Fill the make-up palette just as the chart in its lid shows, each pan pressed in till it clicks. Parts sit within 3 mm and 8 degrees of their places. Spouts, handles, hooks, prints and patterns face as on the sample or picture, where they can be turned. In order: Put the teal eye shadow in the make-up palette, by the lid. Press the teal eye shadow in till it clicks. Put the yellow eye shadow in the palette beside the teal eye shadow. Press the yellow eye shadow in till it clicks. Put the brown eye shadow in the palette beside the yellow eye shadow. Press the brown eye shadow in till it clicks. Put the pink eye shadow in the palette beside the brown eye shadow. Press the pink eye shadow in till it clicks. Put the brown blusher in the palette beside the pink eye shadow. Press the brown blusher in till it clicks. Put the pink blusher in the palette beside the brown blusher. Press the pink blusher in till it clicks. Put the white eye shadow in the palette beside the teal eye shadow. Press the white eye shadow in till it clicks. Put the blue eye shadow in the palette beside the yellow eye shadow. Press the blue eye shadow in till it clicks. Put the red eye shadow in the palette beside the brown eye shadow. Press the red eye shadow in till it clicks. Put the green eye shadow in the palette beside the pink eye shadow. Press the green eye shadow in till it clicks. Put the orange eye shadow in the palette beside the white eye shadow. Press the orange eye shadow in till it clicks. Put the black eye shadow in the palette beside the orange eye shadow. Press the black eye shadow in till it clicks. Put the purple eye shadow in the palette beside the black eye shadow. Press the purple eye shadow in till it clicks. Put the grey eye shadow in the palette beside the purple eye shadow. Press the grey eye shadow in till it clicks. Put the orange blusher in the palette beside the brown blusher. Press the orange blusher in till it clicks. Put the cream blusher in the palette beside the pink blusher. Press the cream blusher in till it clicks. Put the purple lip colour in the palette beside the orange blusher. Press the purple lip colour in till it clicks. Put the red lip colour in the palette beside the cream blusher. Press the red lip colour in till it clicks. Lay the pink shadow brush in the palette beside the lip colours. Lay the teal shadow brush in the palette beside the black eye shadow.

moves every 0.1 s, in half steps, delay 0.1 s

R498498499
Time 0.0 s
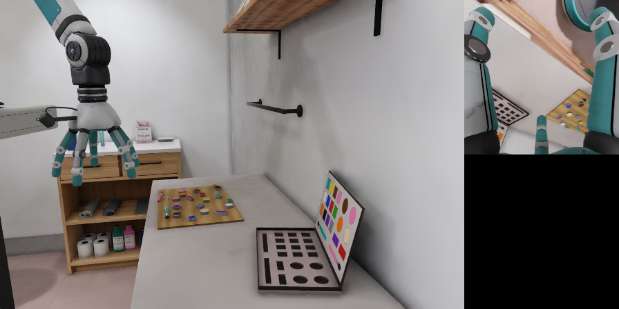C512 R424548435500600500512500599158t500410647i585472647m553573647r447573647l415472647e360412465

Ri502499499l498499499
Ri510497495l490497495
Ri519494489l481494489
Ri518494489l482494489
Ri516495489l484495489
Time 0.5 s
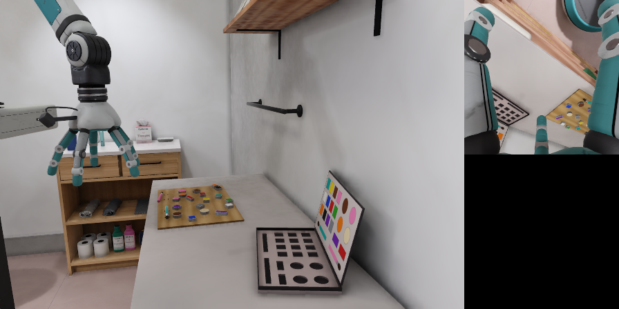C512 R424548435500600500512500599158t500410647i594469643m553573647r447573647l406469643e360412465

Ri512496490l488496490
Ri507498494l493498494
Ri505499496l495499496
hold
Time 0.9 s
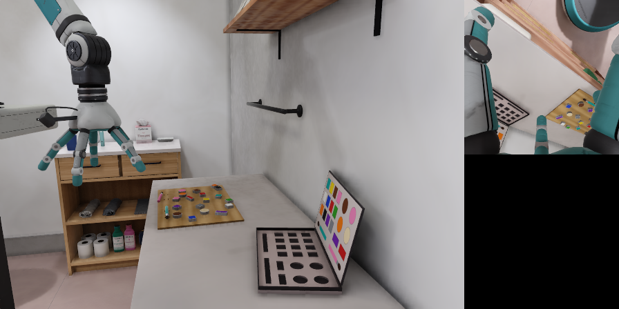C512 R424548435500600500512500599158t500410647i612464630m553573647r447573647l388464630e360412465

R498498504t500504500m498497500r502497500
R498498508t500507500m496494500r504494500
R500500525t500510500m494492500r506492500
R502500547500502500500t500510500m494492500r506492500
R504498571t500509500m494491500r506491500
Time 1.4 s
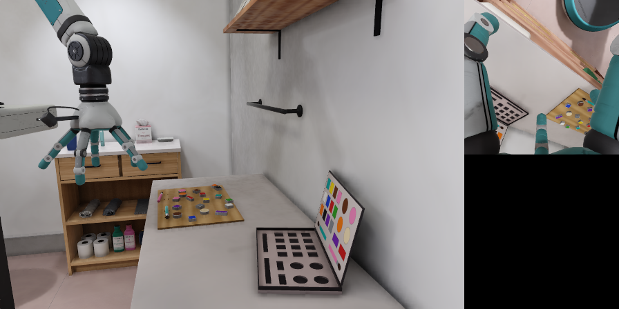C512 R425548437500600500512500599149t500417647i613464629m549567647r451567647l387464629e360412466

R507498591t500507500m494491500r506491500
R507498602500502500500t500505500m494491500r506491500
R507498607t500505500m493491500r507491500
R509498608t500506500m493491500r507491500
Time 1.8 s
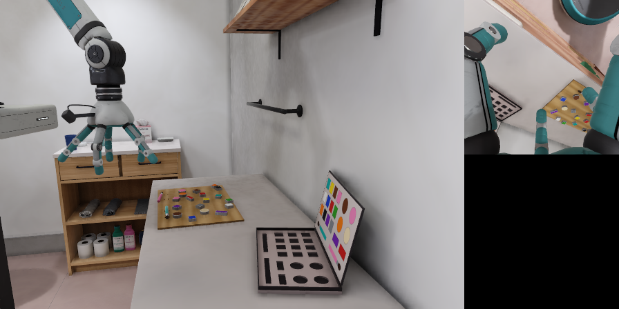C512 R427548456499600499513501599126t500427647i613464629m541556647r459556647l387464629e360410473

R509498608503502499500t500507500m493491500r507491500
R509500608t500508500m493491500r507491500
R509498608t500508500m493491500r507491500
R509498608501502498500t500509500m493491500r507491500
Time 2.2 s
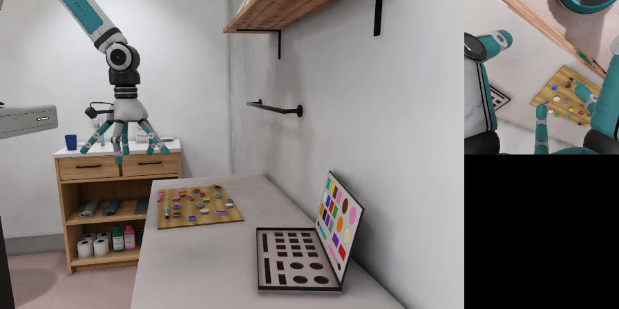C512 R429548480500600499515501599103t500435647i613464629m533546647r467546647l387464629e361410481

R507498607t500509500m493490500r507490500
R507498607t500508500m497495500r503495500
R510498606502502501500t500509500m497495500r503495500
R510498606t500510500
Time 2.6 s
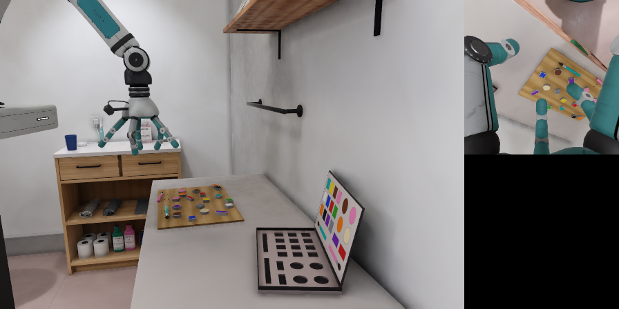C512 R432548504500600499516501599079t500446647i613464629m526536647r474536647l387464629e363412490

R508498605t500511500
R507498607503502499500t500503499i498500502m497497499r503497499l502500502
R507498607t500502499i495501504m498497499l505501504
R508498605t500501500i500499500m499500500r501500500l500499500
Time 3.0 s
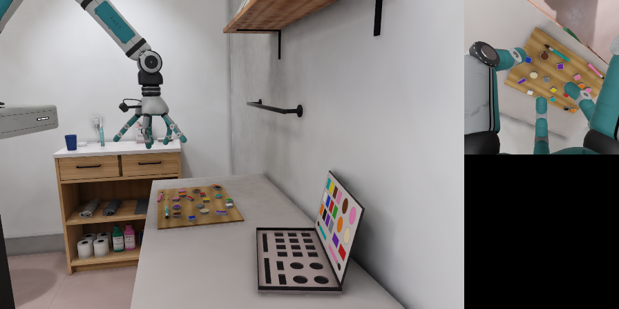C512 R435548528500600499517501599068t500457647i613464629m524533647r476533647l387464629e366415500

R510498606t500503500m501501500r499501500l499500499
R510500606503502499500i503499497
R509500608i501500499l499500499
R508504605500502500500
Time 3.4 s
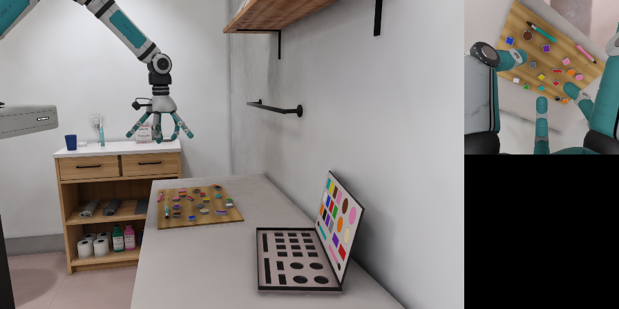C512 R438548551500600500518500598066t500458647i613463629m524533647r476533647l388464630e370421511

R507510602500502500500i502500498
R506518592
R506522581503502499500
R505524562i503499497
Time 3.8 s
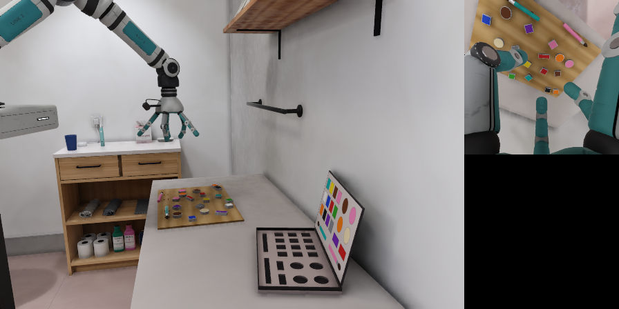C512 R440551574500600499519501598066t500459646i611464631m524533646r476533646l387464629e374430522

R504524543
R500518525
R498512512
R498506504
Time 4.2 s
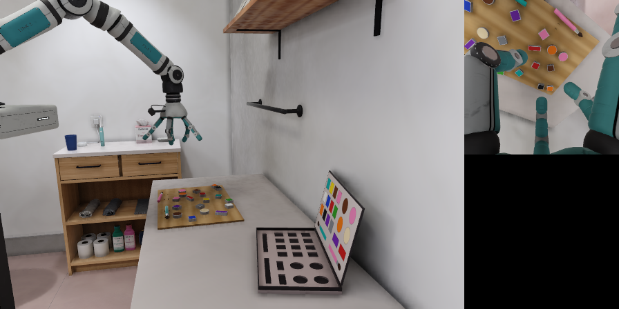C512 R442556585500600500520501598066t500459646i611464631m524533646r476533646l387464629e377438529

hold
hold
hold
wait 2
R496496495
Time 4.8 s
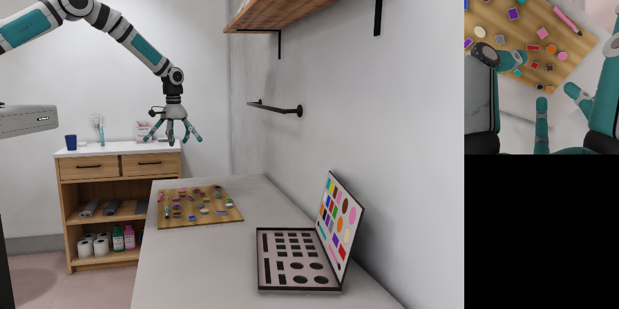C512 R442558585500600500520500598066t500459646i612464630m524533646r476533646l387464629e377439529

R496494495
hold
hold
hold
B502500500
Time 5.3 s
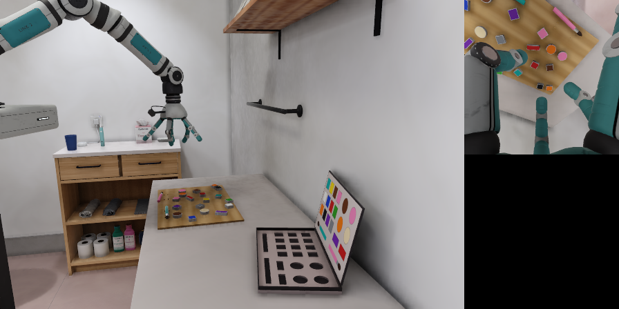C512 R442557585500600500520500598066t500459646i612464630m524533646r476533646l387464629e377438529

B510501500
B520502500
B531502500
B538503500
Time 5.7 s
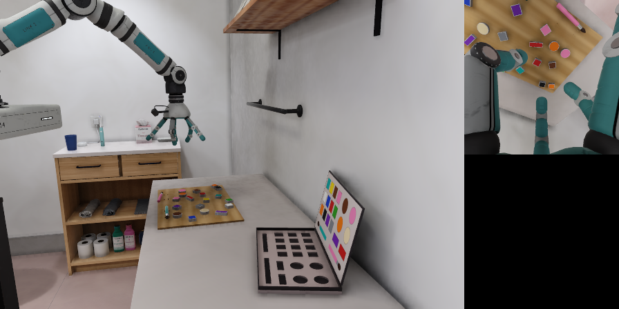C512 R447557585500600500520500598066t500459646i612464630m524533646r476533646l387464629e381438529

B543503500
B545504500
B544503500
B541503500
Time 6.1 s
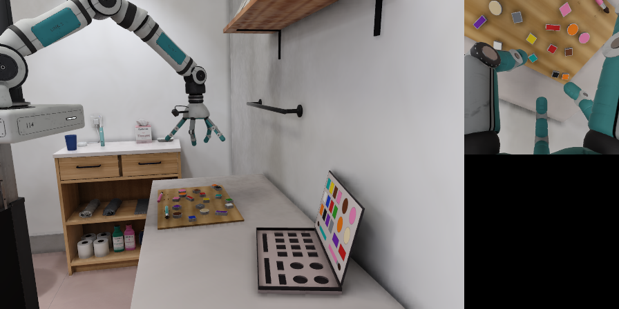C512 R466557584500600500520500598066t500459646i612464630m524533646r476533646l387464629e399438528

B535503500
B526502500
B516501499
hold
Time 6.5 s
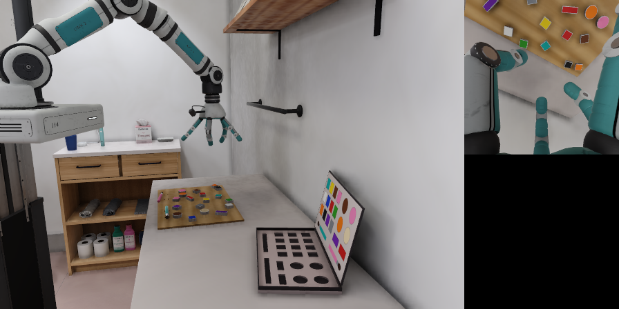C512 R480557584500600500520500598066t500459646i612464630m524533646r476533646l387464629e414438528

hold
hold
hold
hold
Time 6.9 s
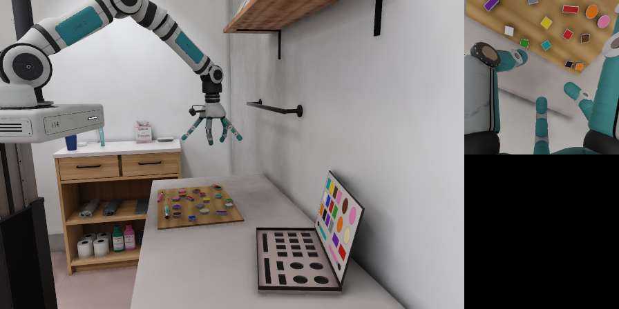C512 R480557583500600500520500598066t500459646i612464630m524533646r476533646l387464629e416438527

hold
hold
hold
R496498498
